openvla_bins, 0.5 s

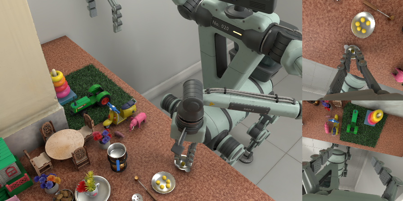R -141 -237 845, 0 72 69, -66 -52 54, 116. L 92 166 783, 0 72 69, -98 -14 14, 14. Camera 691, 0 -72 -69

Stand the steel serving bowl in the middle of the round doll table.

128 128 128 128 128 128 255 128 120 123 107 125 131 30
